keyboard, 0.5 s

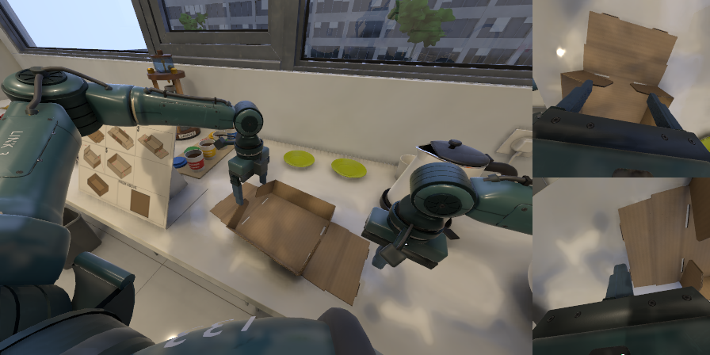R 242 376 186, 0 100 1, -82 0 58, 0. L -41 347 381, 0 100 0, 58 0 82, 96. Base. Head 20 38. Camera 436, 0 62 78, 100 0 0

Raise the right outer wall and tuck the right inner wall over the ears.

L> d4 f21 s2 x61
